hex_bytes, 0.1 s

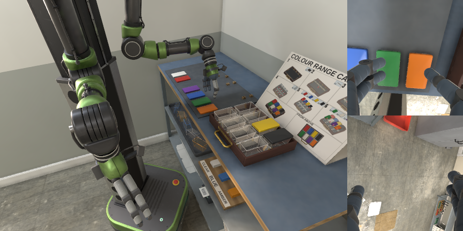R -140 469 262, 33 83 -45, 50 -56 -67, 126, tips 0 -75 146, 12 74 147, -12 74 147. L 148 556 913, 0 100 -1, 31 -1 -95, 60, tips 0 39 146, 12 -38 147, -12 -38 147. Base. Camera 643, -5 60 79, 100 9 0

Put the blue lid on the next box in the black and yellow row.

7FD7FE7FD8008008000008008008008008008008008008007A46EF82B80080080084E800800800800800800800800800800800800
